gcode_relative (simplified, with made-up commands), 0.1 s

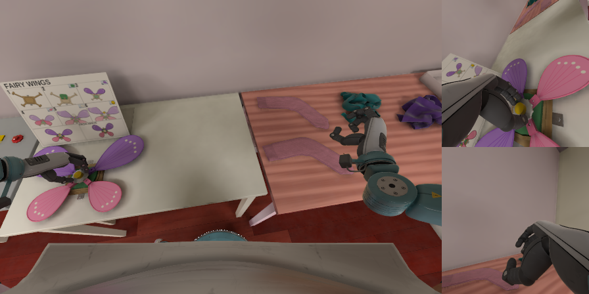R 468 -344 196, 79 20 -57, 55 -64 54, 17, tips 17 25 106, 17 70 108, 6 44 74. L 370 483 45, -1 1 -100, -80 60 1, 32, tips 15 -23 124, 24 -70 126, 6 -70 125. Base. Head 0 60. Camera 168 0 575, 50 0 -87, 0 -100 0

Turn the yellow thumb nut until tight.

T1 G91 G1 X0.0 Y0.0 Z0.0 A0.0 B0.0 C0.0 S17.1
T2 G91 G1 X0.1 Y-0.3 Z-0.1 A-0.1 B-0.1 C10.5 S32.0
